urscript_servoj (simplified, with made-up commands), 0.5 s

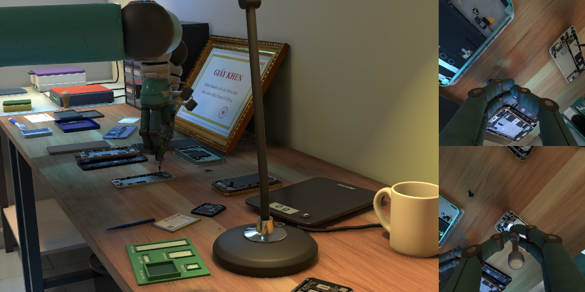R joints 109 50 -77 98 90 -85 -150, 508 -73 76, 1 0 -100, -73 -68 0, 5, tips 0 -10 145, 12 11 146, -12 12 146. L joints 103 39 -73 67 -78 90 -89, 549 66 34, -28 -12 -95, -70 -65 29, 0, tips 0 6 145, 12 -4 146, -12 -3 146. Torso joints 382. Base. Camera 71 -1256 391, 43 87 -25, 90 -45 -2
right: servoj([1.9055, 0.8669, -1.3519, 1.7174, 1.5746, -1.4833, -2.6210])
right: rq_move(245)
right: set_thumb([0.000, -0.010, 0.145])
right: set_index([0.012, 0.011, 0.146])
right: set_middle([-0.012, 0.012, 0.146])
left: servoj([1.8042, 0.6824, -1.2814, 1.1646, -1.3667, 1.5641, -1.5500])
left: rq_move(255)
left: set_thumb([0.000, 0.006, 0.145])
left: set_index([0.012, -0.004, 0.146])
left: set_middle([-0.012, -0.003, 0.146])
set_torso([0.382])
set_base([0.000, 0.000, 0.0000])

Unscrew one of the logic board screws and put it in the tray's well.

right: servoj([1.9196, 0.8778, -1.3702, 1.7192, 1.5888, -1.4753, -1.6502])
right: rq_move(255)
right: set_thumb([0.000, 0.008, 0.135])
right: set_index([0.012, -0.003, 0.140])
right: set_middle([-0.012, -0.004, 0.138])
left: servoj([1.8048, 0.6833, -1.2812, 1.1659, -1.3666, 1.5643, -1.5492])
left: set_thumb([0.000, 0.004, 0.144])
left: set_index([0.012, -0.002, 0.145])
left: set_middle([-0.012, -0.002, 0.146])
set_base([0.000, 0.000, -0.0001])
